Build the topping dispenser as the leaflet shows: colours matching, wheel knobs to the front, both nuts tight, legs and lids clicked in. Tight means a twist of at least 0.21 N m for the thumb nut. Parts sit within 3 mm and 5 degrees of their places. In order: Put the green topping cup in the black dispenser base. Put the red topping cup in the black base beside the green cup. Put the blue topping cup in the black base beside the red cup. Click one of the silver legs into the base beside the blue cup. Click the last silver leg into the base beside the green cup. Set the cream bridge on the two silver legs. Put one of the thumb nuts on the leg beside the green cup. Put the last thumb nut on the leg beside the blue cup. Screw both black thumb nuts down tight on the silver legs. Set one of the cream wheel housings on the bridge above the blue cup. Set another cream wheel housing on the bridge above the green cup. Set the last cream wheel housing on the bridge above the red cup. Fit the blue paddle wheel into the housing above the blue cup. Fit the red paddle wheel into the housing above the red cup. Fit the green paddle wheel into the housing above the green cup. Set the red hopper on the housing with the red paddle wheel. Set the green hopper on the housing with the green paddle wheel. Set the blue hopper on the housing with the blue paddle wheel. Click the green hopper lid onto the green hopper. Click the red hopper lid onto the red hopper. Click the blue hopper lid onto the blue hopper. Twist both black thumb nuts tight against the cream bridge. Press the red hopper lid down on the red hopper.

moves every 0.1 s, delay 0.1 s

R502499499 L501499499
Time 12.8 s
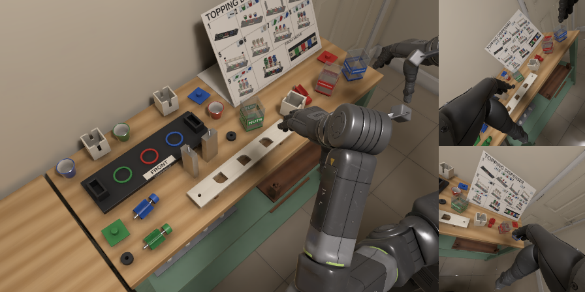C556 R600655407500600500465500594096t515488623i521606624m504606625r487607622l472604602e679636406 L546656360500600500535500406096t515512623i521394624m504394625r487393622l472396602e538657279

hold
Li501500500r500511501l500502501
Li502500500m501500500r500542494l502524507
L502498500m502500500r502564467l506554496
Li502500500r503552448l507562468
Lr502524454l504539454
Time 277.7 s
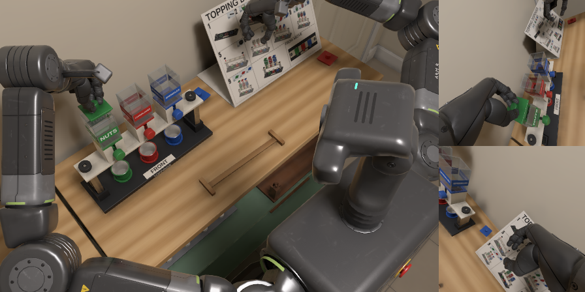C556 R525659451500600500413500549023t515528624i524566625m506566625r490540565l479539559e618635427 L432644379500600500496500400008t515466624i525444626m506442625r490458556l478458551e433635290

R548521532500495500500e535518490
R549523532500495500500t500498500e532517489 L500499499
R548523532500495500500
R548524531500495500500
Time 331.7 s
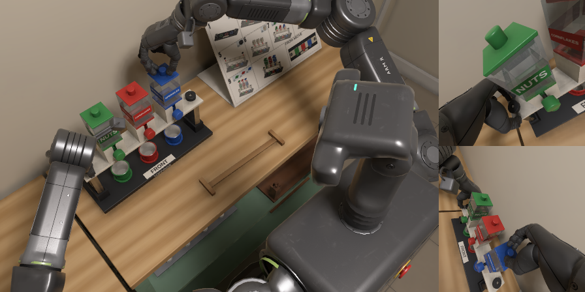C556 R465648409497600500402497519023t516530624i523568625m506568625r490540565l479539559e566621418 L418684366500600500567500426042t515482624i524424626m506425625r490460566l479461560e431650269

Rt499490501i500502500
Rt499492501i500499500r500500501
hold
Rt499495500
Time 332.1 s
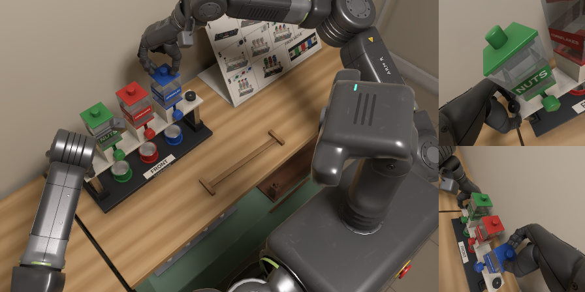C556 R465648409497600500402497519033t515521625i524570626m506569625r490540566l478539560e566621418 L418684366500600500567500426042t515482624i524424626m506425625r490460566l479461560e431650269

R502496500t499497500
R502487500
R500475502t499494500i500506500m500507500
R497467506501501500500t500498500m500506500
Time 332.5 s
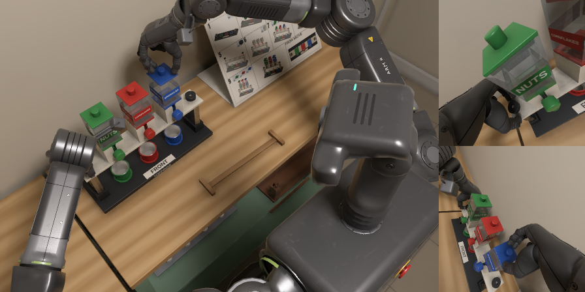C556 R465646409498600500402498518036t514519625i524570626m506570626r490540566l478539560e565620418 L418684366500600500567500426042t515482624i524424626m506425625r490460566l479461560e430650270

R492472519501503500500t501500500
R487487534500506500500
R490510543500507500500
R499530540500507499500e500513507
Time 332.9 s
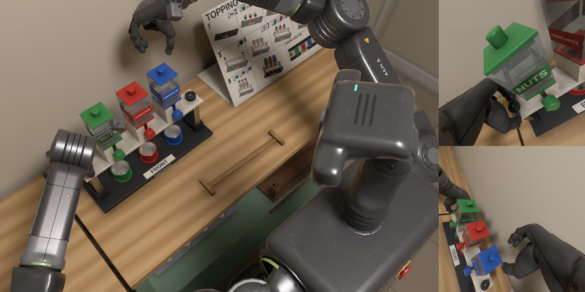C556 R461639420498600500403498524043t515518625i524576626m506575626r490540566l478539560e559619414 L418684365500600500567500426042t515482624i524424626m506425625r490460566l479461560e431650269

R512545527500507499500
R523549513500506500500
R529550500500506500500
R531549492500505500500
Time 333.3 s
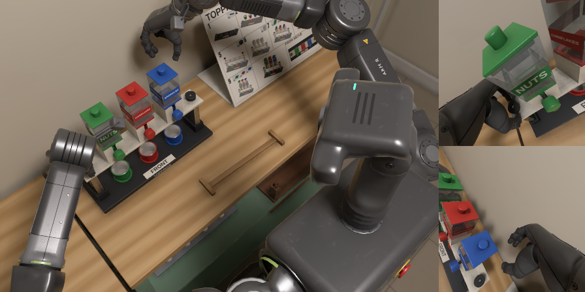C556 R467657427499600500405499532043t515518625i524576626m506575626r490540566l478539560e568625422 L418684366500600500567500426042t515482624i524424626m506425625r490460566l479461560e431650269

R530548488500505499500e529513515
R528547487500504499500e526512512
R521541490500503499500
R513535493
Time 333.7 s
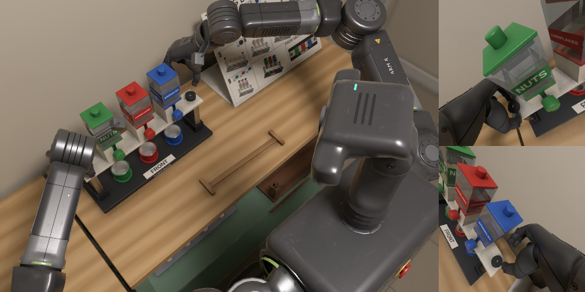C556 R476673423500600501407499537043t515518625i524576626m506575626r490540566l478539560e576629426 L418684366500600500567500426042t515482624i524424626m506425625r490460566l479461560e431650269

R506528497
R502524499
R501515500
hold
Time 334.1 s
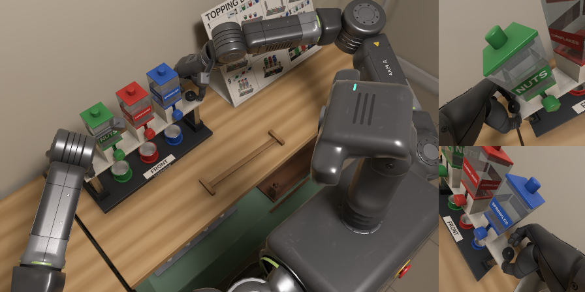C556 R478684422500600500407500538043t515518625i524576626m506575626r490540566l478539560e579634428 L418684366500600500567500426042t515482624i524424626m506425625r490460566l479461560e430650269

R502500500
hold
hold
R502500499499501500500 L501499500500481500500
Rt500505500i500497500m500497500 L502499499499465500500t500497500i500504500m500503500
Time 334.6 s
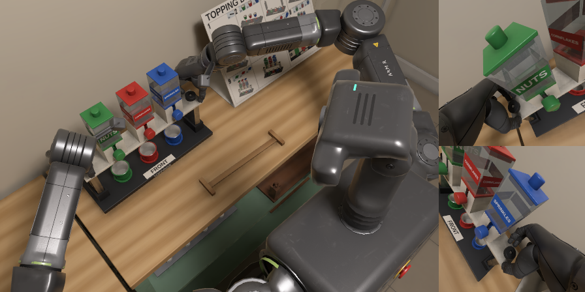C556 R478684422500600500408500538043t515518625i524576626m506576626r490540566l478539560e579635428 L418684366501600500571500430042t515482624i524424626m506425625r490460566l479461560e430650270

R502499499499501500500t500511500i500491500m500491500 L502499500500467501500t500492500i500509500m500508500
Rt500507500i500493500m500493500 Lt500488500i500509500m500512500
R502500500t502524493i499489497m500489496r500500498l501500499 Lt501494499i500504499m500503499l500500499
Rt505544480i497479493m499480491r500500497l501500497 L501499499t501491499i499505499m500503499r500500498l500500498
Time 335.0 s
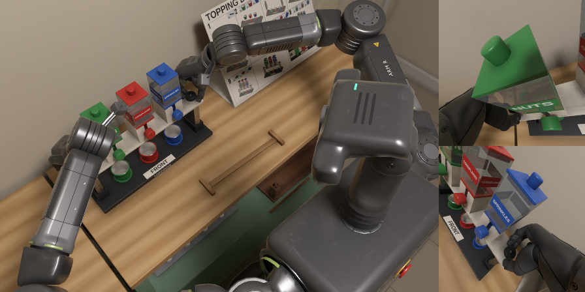C556 R479684421500600499408500539029t515525625i524568626m506569626r490540566l478539560e579635428 L418684366500600500588500453026t515474624i524432626m506433625r490460566l479461560e430649276

Rt508552467i496472488m499473486r500500497 Lt501490498i499506499m500504499
R500499500500501501500t507549469r500500497 L501498500499501500500t501489498m500505499r500500497l500499498
R500499501500509500500r500500497l500500498 L501499500499508500500t500489497i500507498m500506498l500499498
R501499502500518500500i503471488m502476488r500500497l500500498e491490495 L501499500500517500500t500487497i500508498m499507498r500499498
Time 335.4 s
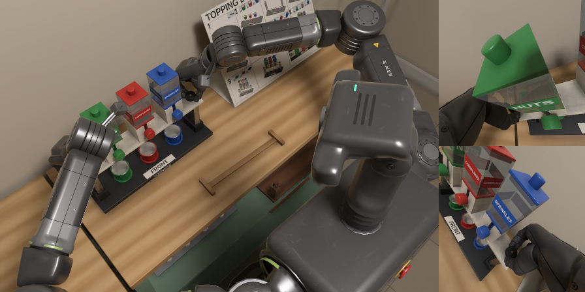C556 R478685421500600499409500541020t514531624i516567624m502566624r490540562l479539556e579635428 L418684366500600499587500450024t516472624i523433626m507434625r490460563l479460557e430649276

R502499502501527500500t508547471i504473489m503477489r500500497l501501498 L501499499500526500500t500486496l500500498
R501499501501531500500t508544474i501476491m501478490r500500497l501501498 L501499499500531500500t500485496i499509498r500499498
R500499498500533500500t506539480i495483494m495481492l500501498 L501499500500533500500t499484495m500507497
R500499498500534500500t507532485i493489496m494483493r500501497l500500498 L501499500501534500500t497483495i498510497e502502484
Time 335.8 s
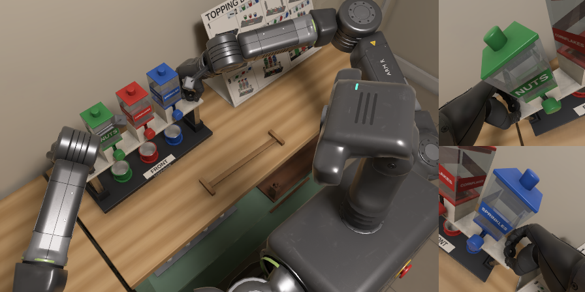C556 R478685421500600499430501571019t509531623i525563624m509568625r490540559l479540553e573630425 L418684365500600499563499422021t519471624i524434625m505435625r490459561l479460555e431651269

R502499501501534500500t511524491i497492498m497487495l500500498 L501499500501533500500t496482494m501507497
R502499502500533500500t515516495i498496499m499490497r500501497l500501498 L502499500500533500500t494481494i498512497
R503499502500531500500t516508499i498500500m498494498l500501498e475493486 L503499501500531500500t493480493i499513496l500499499
R503499502500526500500t518512497i498498499m498491497r499501498l500501498 L503499501500526500500t490479493i499514496
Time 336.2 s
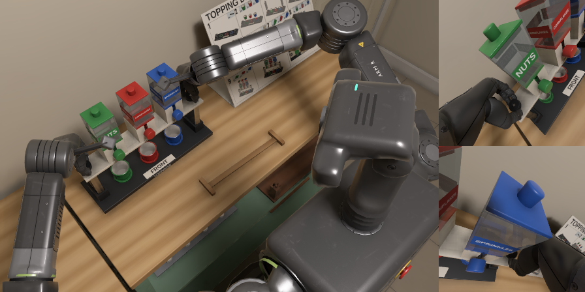C556 R478685421499600500465500594021t507531623i525565625m507567625r491541556l478541551e564628421 L417684365500600500527500404021t519471624i523432626m505438624r490459561l478460555e431652266

R501499499500516500500t518519494i497492498m499491497r499502499l500501499 L505499501500517500500t495478492i499516495r499500499
Rt511530488i497485495m499485494r499502500 Lt496477492m500507498
Rt510541479i496479492m499479491l500500501 Lt496476491m500508497r500500499
Rt504541477i497478491m500477489r500501501 Lt496475491r500500499l501500499
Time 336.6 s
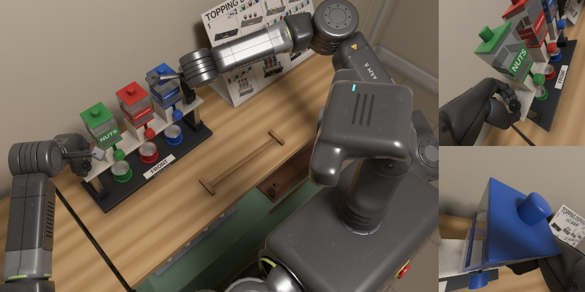C556 R478685421499600500478500598019t521532623i524565625m504567625r490543555l478542550e560627419 L417684365500600500513500401020t518471624i524434625m505437624r490459560l478459554e431653266

Rt503541477i497478491m501476489 Lt496474490i497516495m501509497r500499498
Rt501522492i499489497m500488496 Lt497487496i499508498m501504498r500500499l500500499
R503499501500501500500t499500500i499500500m497499500r500500499l500500499 Lt501500500i501500500m500501500r500500501l500500501
R502499500t499499500i499501500m496501500 Lt500501500i500499500m500499500
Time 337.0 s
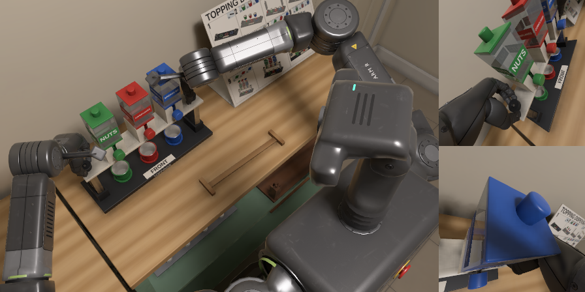C556 R478684421499600500479500598020t521531624i525565625m506568625r490543556l478542551e560627419 L417684365500600500513500401022t518472624i525433626m505436624r490458559l478459553e431653266

Rt499499500i499502500m499502500 Lt500501500i500498500m500498500l500500501
Rt500499500i499502500m499502500 Lt499502500i500498500m500498500
Rt500498500i499502500m499503500 Lt500502500i500497500m500498500
Rt497492500i499506500m500504500r500498503l501499503 Lt499507500i500495500m500493500r500500502l500500502
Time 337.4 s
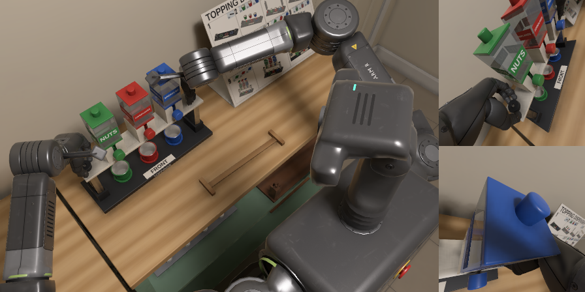C556 R478684421499600500480500598026t521528624i524569625m504570625r490543555l477542550e560627419 L418684365500600500512500401027t518474624i525431626m505433625r490458560l478459554e431653267

Rt494491500i500507500m501503500r500498506 L501499500t498506500i499496500m501492500
Ri500504500m502502500r500499505l501499505 Lt498504500
Rt496497500r500499507l500499503 Lm501498501r500500502l500500502
Ri500499500l501498505 Lt499500500r500500502
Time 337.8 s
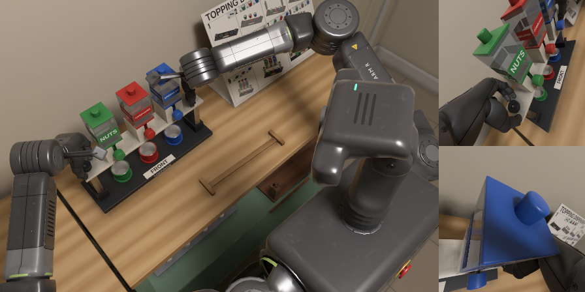C556 R478684421500600500479500598039t516520624i523574625m506573625r490541561l478540555e560627418 L418684365500600500512500401038t516479624i524427626m506426625r490458562l478459556e431653267

Rr500499505 Lr500500502
Rr500500502l501499504 Lm500501500r500500502l501500501
Rr500500501l500500502
Lr500501501
Lr500501501l500501501
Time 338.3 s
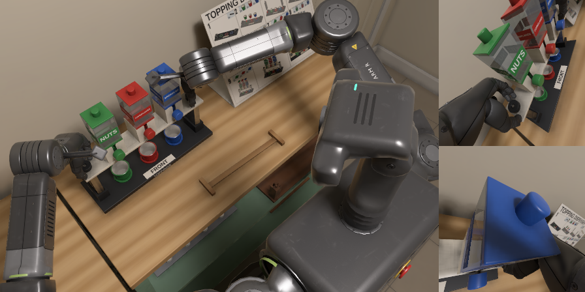C556 R478684421499600500479500598038t515520624i523573625m506573625r490540566l479539559e560627418 L418684365500600500512500401038t515479624i524427626m506427625r490460566l478461559e431653267

hold
Rt499500501 L501499500
R501500500
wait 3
R502492500 L501491500
R502482500 L501482500
R503471501500498500500 L501470499
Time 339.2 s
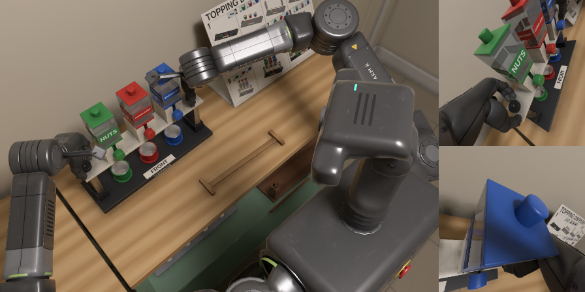C556 R478683421500600500479500598038t514520625i523573625m506573625r490540566l479539559e560627418 L417683365500600500512500401038t515479624i524427626m506427625r490460566l478461559e431653267

R506467501500494500500t501500499 L501463495
R511466502500489500500 L500456487e501485499
R516467504500484500500e528487506 L498453479e503483492
R522467506500480500500 L495453470
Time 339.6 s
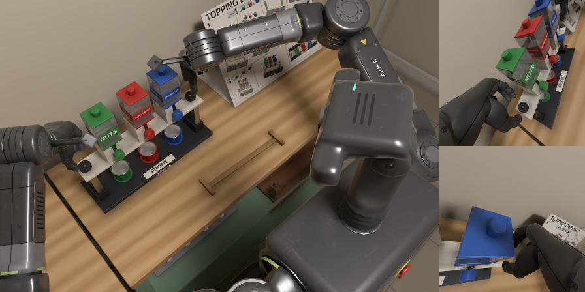C556 R481670422500600500467500595038t515520624i523573625m506573625r490540566l479539559e567621419 L417667362500600500512500401038t515479624i524427626m506427625r490460566l478461559e431647267

R527468507500479500500 L494456464
R531471508500479501500 L493461459
R533473509500480500500 L492464457
R536475510500480500500 L493469458
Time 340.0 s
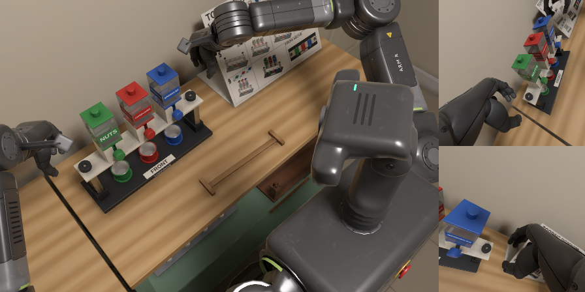C556 R492659425500600500443500582038t515520624i523573625m506573625r490540566l479539559e583620424 L414652347500600500512500401038t515479624i524427626m506427625r490460566l478461559e433644259

R538476510500480500500 L494475463
R539479510500479500500e546506505 L495482470
R538481510500479500500 L497487479
R536483510499480500500 L499492489
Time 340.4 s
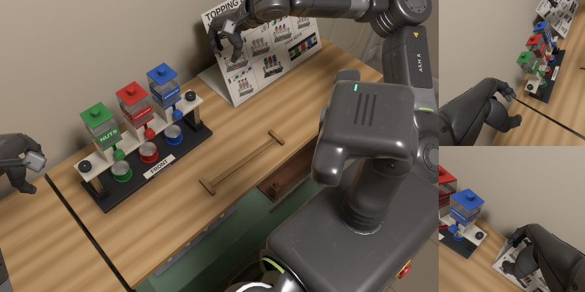C556 R506651429500600500423500564038t515520624i523573625m506573625r490540566l479539559e601622426 L411644335500600500512500401038t515479624i524427626m506427625r490460566l478461559e435643254

R534485510499480500500 L500497496
R531487509500480500500
R529489508500480500500
R523492505500481500500
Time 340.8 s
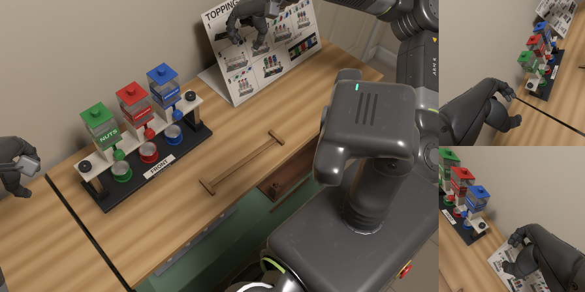C556 R516646432499600500411500545038t515520624i523573625m506573625r490540566l479539559e610626426 L411644334500600500512500401038t515479624i524427626m506427625r490460566l478461559e435643253

R518493504500483500500
R511495502500487500500
R507497502500491499500
R504499501
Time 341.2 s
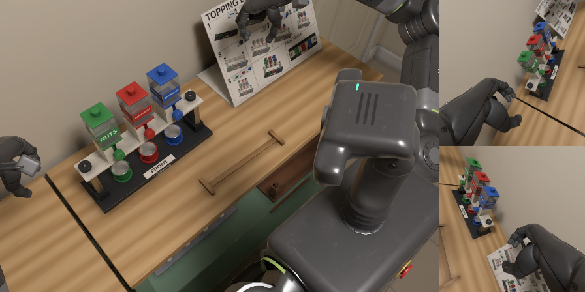C556 R522644434500600499403500524038t515520624i523573625m506573625r490540566l479539559e616630427 L411644334500600500512500401038t515479624i524427626m506427625r490460566l478461559e435643254

R503499500500498500500
hold
hold
hold
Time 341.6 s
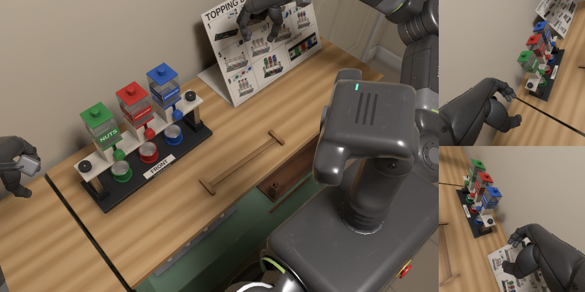C556 R522644434500600499403500522038t515520624i523573625m506573625r490540566l479539559e616630427 L411644334500600500512500401038t515479624i524427626m506427625r490460566l478461559e435642254

L506495506t500495500i500505500m500505500
L511492514500499500500t501486497i499507498m500507498r500500499l501500500
R501499500 L519491526500498500500t500499500i500502500m500502500r500500501l501500501
L524492535t500494499i500504499m500503499r500501500l501500500
L529493544500498500500t501481494i499511498m499510497r500500498l500500498e496488529
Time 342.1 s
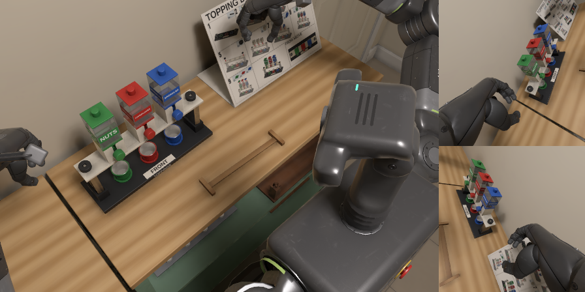C556 R522644434500600499403500523038t515520624i523573625m506573625r490540566l479539559e616630427 L415642340500600500514499401026t516472623i523431625m506432625r490460566l479461559e433640260

L531494548t500497500i500502500m500502500r500500499l500501500e497487532
L533496549500498500500t499507502i500497501m500497501r500500501l500500501e498487535
L533497549i501493502e500486537
Re501497499 L533496549501498500500r500500501e502487538
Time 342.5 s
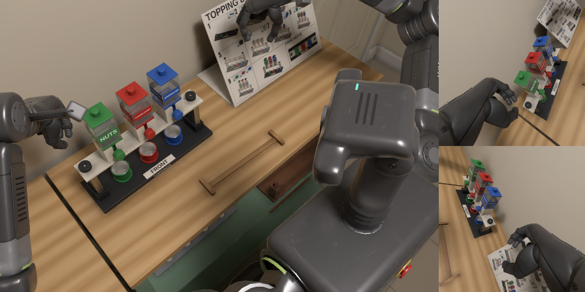C556 R522644434500600499403500523038t515520624i523573625m506573625r490540566l479539559e616630427 L426640358500600499516499401021t515470624i523434625m506433625r490460566l479461559e433635273

L532497548501498501500
L533497549501498501500
L532499547500498500500
L530499544
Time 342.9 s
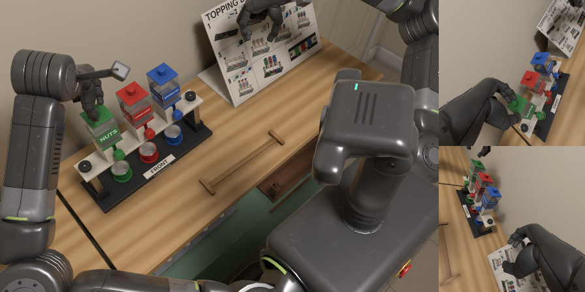C556 R523644434500600499403500523038t515520624i523573625m506573625r490540566l479539559e616630426 L438640377500600500518500402028t515475625i524432626m506432625r490460566l479461560e434630289

L527499540500498500500
L521499531e510491527
L515498521501498500500
L508498510
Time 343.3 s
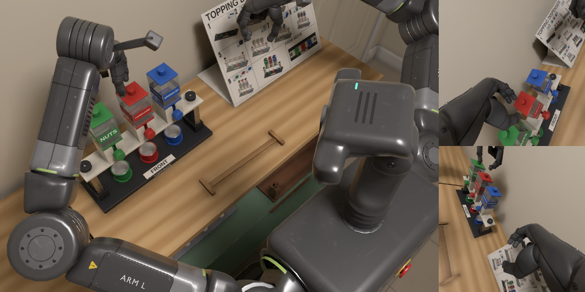C556 R523644434500600499403500523038t515520624i523573625m506573625r490540566l479539559e617630426 L447640391500600499520499402028t515475625i524432626m506432625r490460566l479461560e437628299

hold
hold
hold
hold
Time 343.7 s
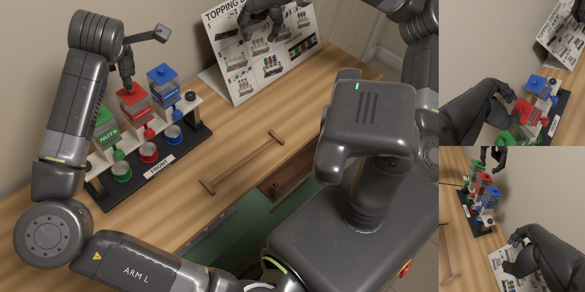C556 R523644434500600499403500523038t515520624i523573625m506573625r490540566l479539559e617630426 L449640394500600500521500402028t515475625i524432626m506432625r490460566l479461560e439627302

hold
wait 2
L499499497
hold
hold
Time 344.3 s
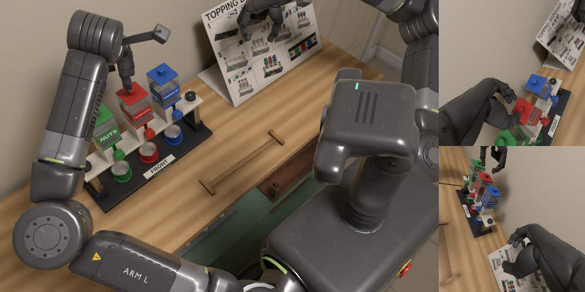C556 R523644434500600499403500523038t515520624i523573625m506573625r490540566l479539559e617630426 L449640393500600500521500402028t515475625i524432626m506432625r490460566l479461560e438627301

hold
L499505499
L498511499
L499516499
L500515499
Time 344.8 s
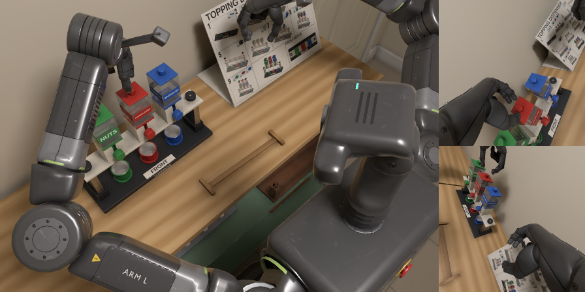C556 R523644434500600499403500523038t515520624i523573625m506573625r490540566l479539559e617630426 L448642393500600500521500402028t515475625i524432626m506432625r490460566l479461560e437629300

L501514499
L500511498
L500508498
hold
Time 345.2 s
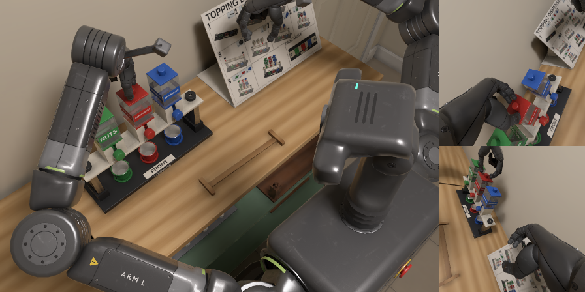C556 R523644434500600499403500523038t515520624i523573625m506573625r490540566l479539559e617630426 L448647393500600500521500402028t515475625i524432626m506432625r490460566l479461560e436631300

hold
Lt500496500i500504500m500502501
Lt500494500i500506500m500504501
Lm500505500
Lt500494500i500507500m500506500
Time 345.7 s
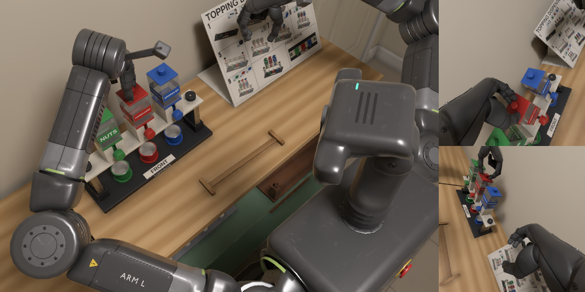C556 R523644434500600499403500523038t515520624i523573625m506573625r490540566l479539559e617630426 L448648393500600500521500402022t515471625i524436626m506434626r490460566l479461560e436632299

Lt500495500i500506500m500506500
Lt500495500i500501500m500505500
Lm500506499
Lt500500499m500506499
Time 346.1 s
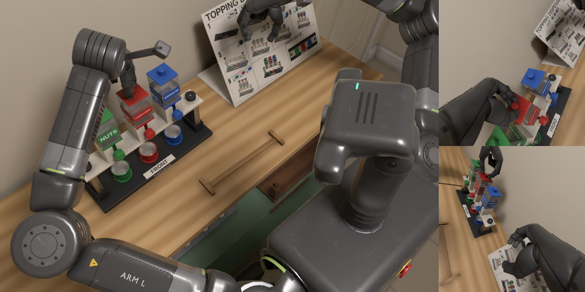C556 R523644434500600499403500523038t515520624i523573625m506573625r490540566l479539559e617630426 L448648393500600500521500402013t515467625i524439626m506440626r490460566l479461560e436632299

Lt500498499i500503499m500501499
Lt501491497i499507498m500503498r500500499l500500499
Lt502482495i498510497m500505497r500500497l500500497
Lt503478492i498512496m500508496
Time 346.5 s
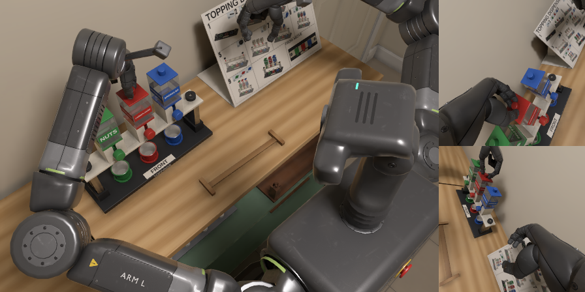C556 R523644434500600499403500523038t515520624i523573625m506573625r490540566l479539559e617630426 L448648393500600500521500402009t515465624i524439626m506443625r490460565l479461559e436632299

Lr500500497l501500497
L501498499i498512496r500500497l501499498
L501497499t502481493r500500497l501499498
L500496499r500500497l500500498
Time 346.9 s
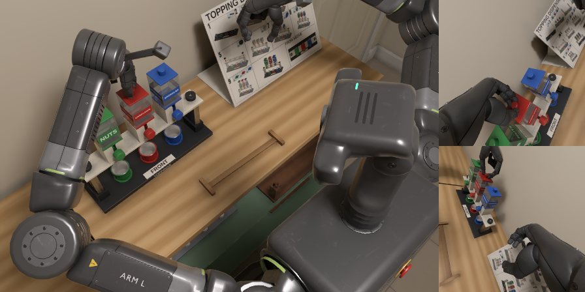C556 R523644434500600499403500523038t515520624i523573625m506573625r490540566l479539559e617630426 L448648393500600500521500402008t515464624i525439626m507443625r490460562l479460556e436632299

L498497498r500500497l500500498
L498499498
Lr500499497l500499498
hold
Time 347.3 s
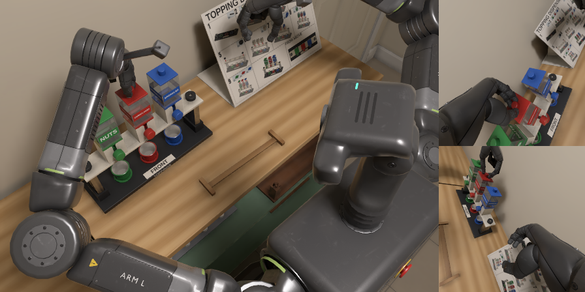C556 R523644434500600499403500523038t515520624i523573625m506573625r490540566l479539559e617630426 L448648393500600500521500402008t515464624i525439626m507443625r490460559l479460553e436632299

Lt502486495i498509497m499506497r500499499
Lt501495499i499503499m500502499r500500501
Lt500501500i500499500m500499500l500501501
Lt500501500i500499500m500498500r500501501
Lt500502500i500498500m500497500
